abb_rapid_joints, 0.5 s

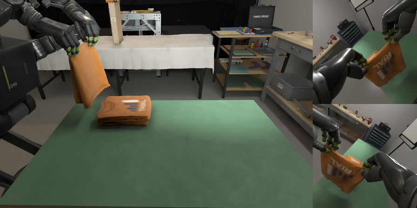R joints 128 39 -72 118 -97 89 -101, 439 -68 324, 15 21 -97, 98 9 17, 0, tips 20 44 122, 20 60 126, 4 57 125, -12 52 122, -27 54 110. L joints 118 39 -61 116 84 -91 61, 440 74 324, 11 -16 -98, -93 32 -16, 1, tips 16 -44 121, 21 -60 125, 3 -60 126, -12 -55 122, -28 -55 109. Torso joints 182. Base. Camera 837 -743 510, -10 85 -51, 99 11 -2
T_ROB_R: MoveAbsJ [128.1,39.1,-72.1,118.3,-96.8,89.5,-100.6], vmax, fine, tool0;
T_ROB_R: g_MoveTo 0.0;
T_ROB_R: Set_thumb [19.6,44.1,122.1];
T_ROB_R: Set_index [19.9,59.9,125.7];
T_ROB_R: Set_middle [3.6,56.6,124.7];
T_ROB_R: Set_ring [-12.3,52.4,121.6];
T_ROB_R: Set_little [-27.2,54.5,109.6];
T_ROB_L: MoveAbsJ [118.2,39.5,-61.0,116.3,84.1,-91.2,61.4], vmax, fine, tool0;
T_ROB_L: g_MoveTo 1.5;
T_ROB_L: Set_thumb [16.2,-43.6,121.3];
T_ROB_L: Set_index [21.3,-60.4,125.4];
T_ROB_L: Set_middle [3.3,-59.8,125.5];
T_ROB_L: Set_ring [-12.3,-54.8,121.7];
T_ROB_L: Set_little [-27.5,-55.4,109.3];
Set_torso [181.8];
Set_base [0.0,0.0,0.0];

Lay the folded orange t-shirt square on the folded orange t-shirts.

T_ROB_R: MoveAbsJ [128.1,39.1,-72.1,118.4,-96.7,89.5,-100.5], vmax, fine, tool0;
T_ROB_R: Set_thumb [18.0,63.2,112.4];
T_ROB_R: Set_index [20.3,43.2,119.5];
T_ROB_R: Set_middle [4.3,50.6,121.5];
T_ROB_R: Set_ring [-12.3,53.2,121.6];
T_ROB_R: Set_little [-27.1,54.4,109.6];
T_ROB_L: MoveAbsJ [118.3,39.5,-61.0,116.3,84.1,-91.3,61.4], vmax, fine, tool0;
T_ROB_L: g_MoveTo 0.0;
T_ROB_L: Set_thumb [18.0,-62.4,112.4];
T_ROB_L: Set_index [20.2,-44.7,119.3];
T_ROB_L: Set_middle [4.0,-51.0,121.5];
T_ROB_L: Set_ring [-13.0,-54.5,121.9];
T_ROB_L: Set_little [-27.5,-55.3,109.3];
Set_base [3.8,-19.4,2.7];
